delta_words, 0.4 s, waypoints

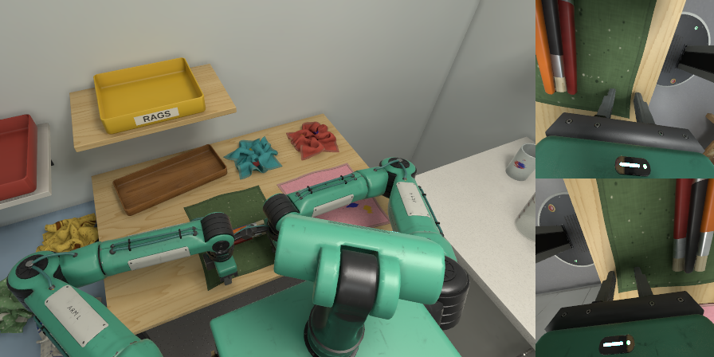R 35 904 517, 0 100 1, -38 -1 92, 35. L -113 903 456, 0 100 0, 39 -1 -92, 35. Base. Camera 921, 0 74 67, 100 -1 0

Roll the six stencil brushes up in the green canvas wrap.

R down 3 L down 2 away 1 B500500500
